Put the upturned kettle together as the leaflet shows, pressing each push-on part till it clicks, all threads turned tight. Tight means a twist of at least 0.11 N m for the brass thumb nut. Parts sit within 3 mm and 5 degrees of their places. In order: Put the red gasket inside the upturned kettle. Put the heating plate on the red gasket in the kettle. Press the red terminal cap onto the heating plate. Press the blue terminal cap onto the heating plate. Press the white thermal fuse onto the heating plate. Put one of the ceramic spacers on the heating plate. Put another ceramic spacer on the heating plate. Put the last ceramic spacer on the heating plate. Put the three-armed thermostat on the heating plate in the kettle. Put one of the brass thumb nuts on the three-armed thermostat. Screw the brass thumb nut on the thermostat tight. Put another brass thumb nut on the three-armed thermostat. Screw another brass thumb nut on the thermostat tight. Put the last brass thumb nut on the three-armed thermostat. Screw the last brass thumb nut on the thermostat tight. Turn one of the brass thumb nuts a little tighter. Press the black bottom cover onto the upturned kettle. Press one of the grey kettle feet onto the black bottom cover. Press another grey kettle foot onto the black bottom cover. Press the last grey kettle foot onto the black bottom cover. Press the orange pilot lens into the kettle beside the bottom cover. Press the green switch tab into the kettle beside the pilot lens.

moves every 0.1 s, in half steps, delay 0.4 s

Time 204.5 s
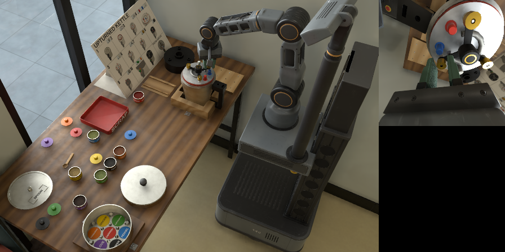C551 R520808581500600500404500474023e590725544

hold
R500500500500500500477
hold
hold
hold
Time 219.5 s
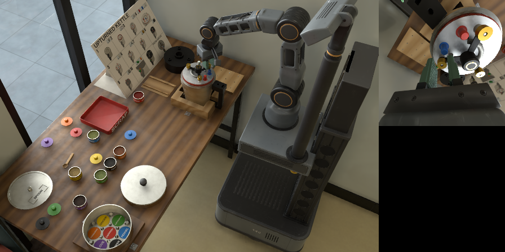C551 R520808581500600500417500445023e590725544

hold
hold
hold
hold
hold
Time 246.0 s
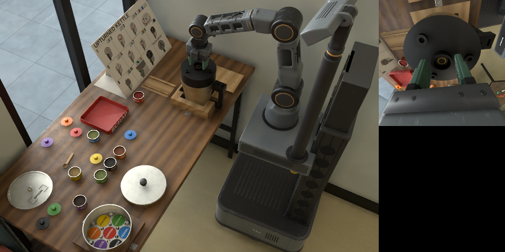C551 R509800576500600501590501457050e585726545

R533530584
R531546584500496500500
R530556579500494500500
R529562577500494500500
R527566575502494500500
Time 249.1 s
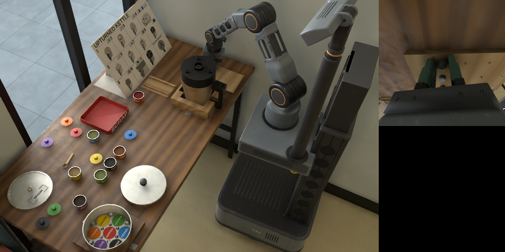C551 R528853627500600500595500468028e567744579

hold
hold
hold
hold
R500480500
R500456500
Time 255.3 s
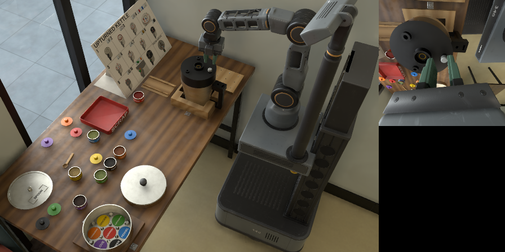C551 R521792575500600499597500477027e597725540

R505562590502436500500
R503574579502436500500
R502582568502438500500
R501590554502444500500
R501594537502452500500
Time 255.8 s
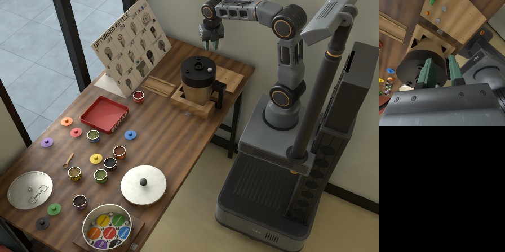C551 R522800602500600499595501532028e587726549

R501590521502468500500
R500586508500484498500
R500588502
R500588500
R500568500501500502500
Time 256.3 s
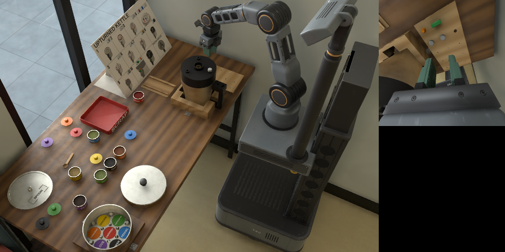C551 R523823617500600499566501575028e576732562

R500542500
R500518500
hold
R500500500
hold
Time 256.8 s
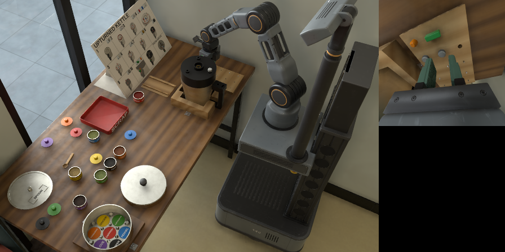C551 R523844617500600500563500578028e568738571

R500502500
R500512500
R500524500
R500528500
R500526498
R500518500
R500512500
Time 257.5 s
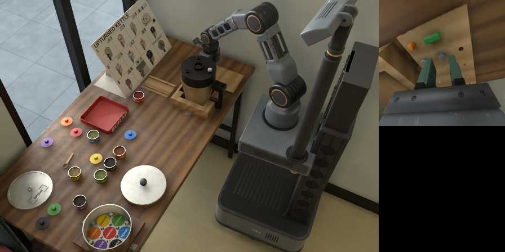C551 R523847617500600500563500578028e567739572

R500506500
hold
R500500500
R500500500500500500472
hold
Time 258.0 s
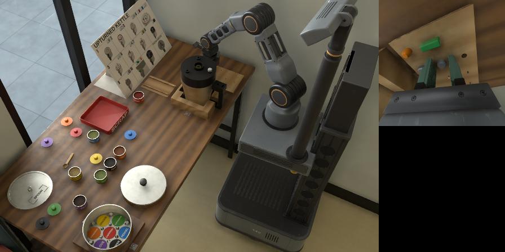C551 R523853617500600500563500578028e564742575

hold
hold
hold
hold
hold
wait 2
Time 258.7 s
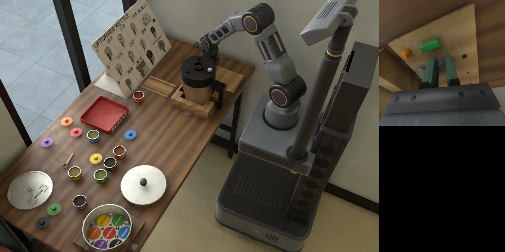C551 R523853617500600500563500578017e564742575

hold
R500480500
R500456500
R500428498
R499406498
R496394493
R493394488
R491396479
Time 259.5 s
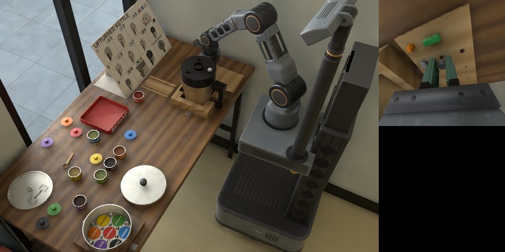C551 R523847617500600500563500578016e566740573

R486400472
R478404462
R472410452
R467420441
R463432431
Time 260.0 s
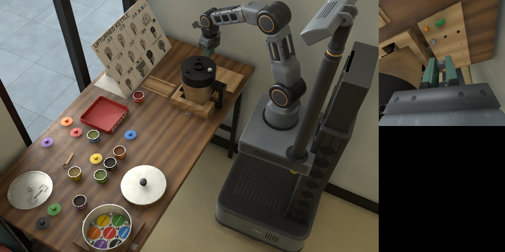C551 R521818614500600500563500578016e576731562

R457448422
R453464414
R450482410498502500500
R450498408
R453518414
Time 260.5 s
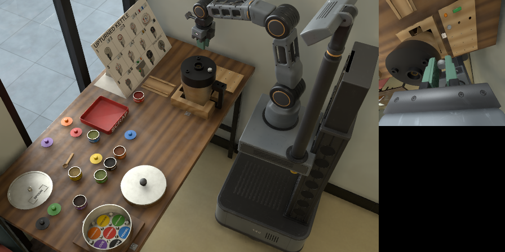C551 R512795598500600500563500578016e582728552

R458532426
R472536452
R487530476
R496516493
hold
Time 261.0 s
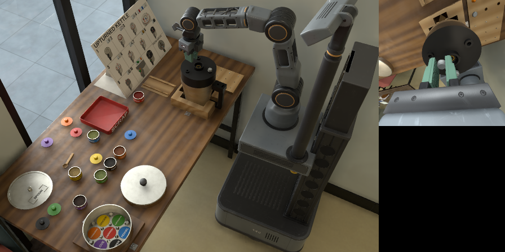C551 R500794573500600500564500577016e579727547

hold
hold
R502504500
R502508500
R500508500
R500508502
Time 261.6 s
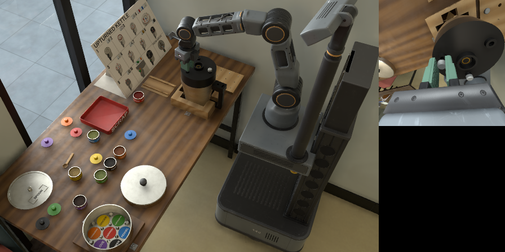C551 R497799568500600500564500577016e576728546

R500510500
R500512500
R500514500
R500516500
R500516500
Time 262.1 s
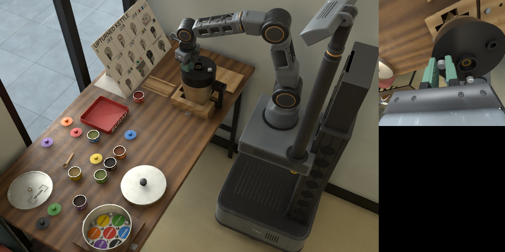C551 R497801569500600500564500577016e576728546

R500520500500500498500
hold
hold
R500512500
R500506500
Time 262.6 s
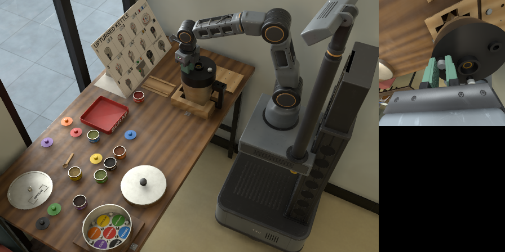C551 R497803569499600500564500577016e575728546

R500502500
R500498500
hold
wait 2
R500502500
R500506500500500500510
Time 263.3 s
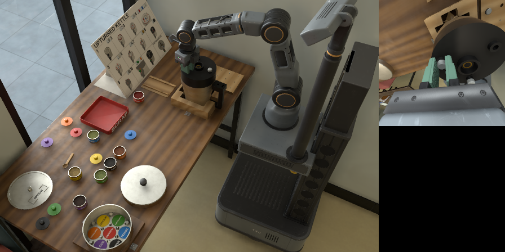C551 R497803569500600500564500577016e575729546

R500506500500500500508
hold
hold
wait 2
R500498500
R500492500
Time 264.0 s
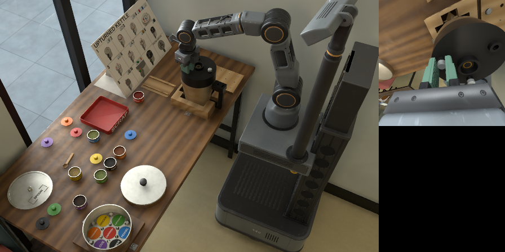C551 R497803568500600500564500577019e575729546

R500486500
R502484500
R500486500500500500476
R500490502
hold
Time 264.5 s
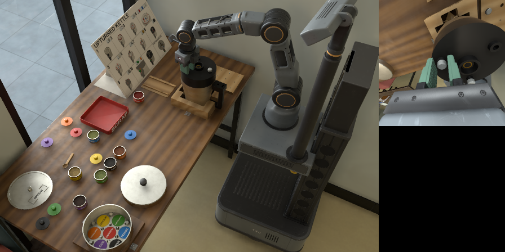C551 R497802568500600500564500577024e575729546

R500500500
hold
R500504500
R500508500
R500512500
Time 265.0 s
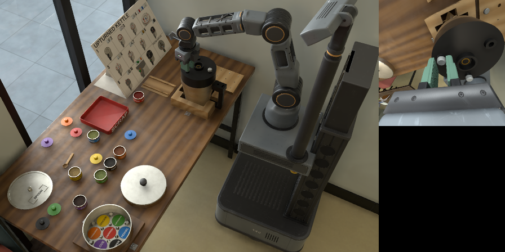C551 R497800569500600500564500577015e576728546

R500512500
R500516500
R500520500500500500500
R500524500
R500528500
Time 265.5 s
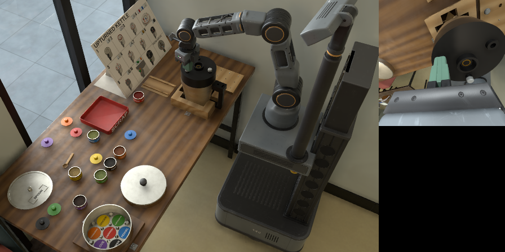C551 R497801569500600500564500577000e576728546

R500530500
R500526500
R500516500
R500506500
R500492500
R500478500500500500524
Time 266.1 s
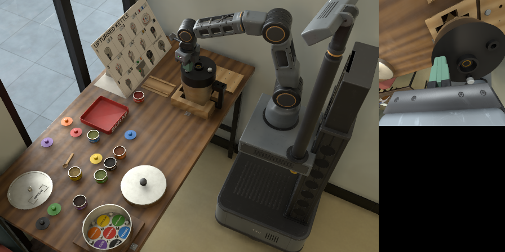C551 R497801569499600501564500577000e576728546

R500470500
R500474500
R500486500
hold
hold
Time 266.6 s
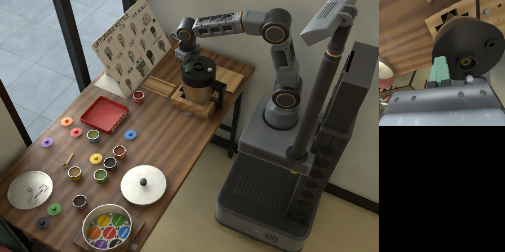C551 R497799569500600500564500577000e576728546

hold
hold
hold
R500488500
R501476502500498500504
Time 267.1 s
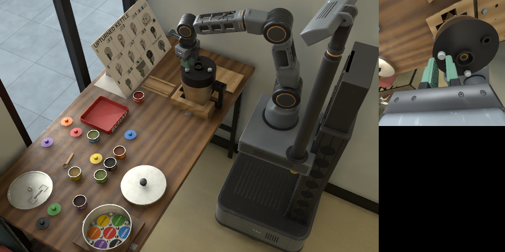C551 R497796569500600500564500577023e577728546

R509476514500494500500
R516482529500484500500
R524488547500464500500
R532492561500442500500
R535496566500432500500
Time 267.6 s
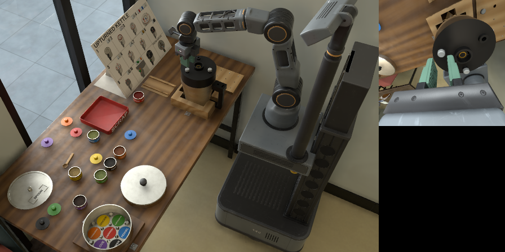C551 R497792569500600500563500578024e578728546

R532502563500430500500
R531508559500428498500
R530514557502426499500
R528518554502428500500
R529524552500428500500
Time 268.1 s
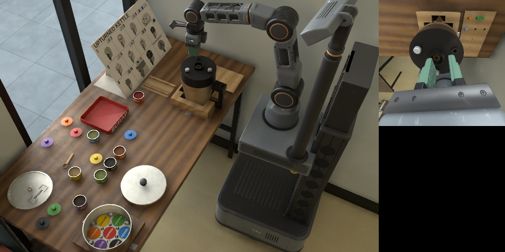C551 R505790584499600500522501598028e581727548

R527530550500428498500
R524536547502428500500
R521548540502428500500
R520556536500428500500
R514560528500434498500
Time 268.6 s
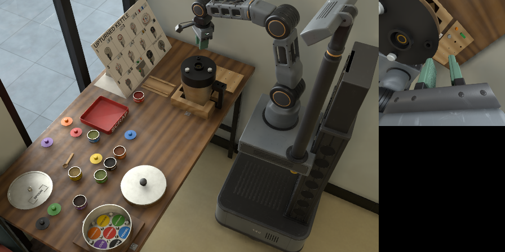C551 R513795599500600499454501589028e582727551

R508564516502444500500
R504570507502464500500
R503576503500486500500
R500586502500496500500
R500596500
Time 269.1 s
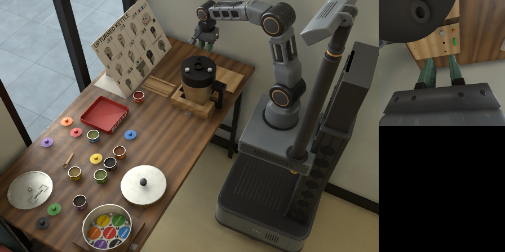C551 R518809609500600500410500543028e579729557

R500596500
R500586500
R500564500
R500538500
R500518500
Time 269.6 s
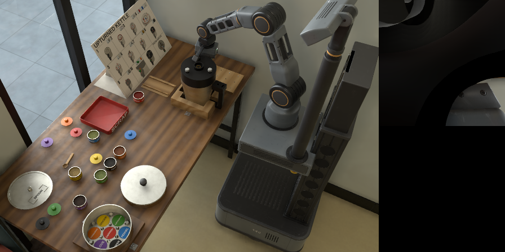C551 R518833610500600500405500532028e572733563

hold
hold
hold
R500512500
R500524500500502500500
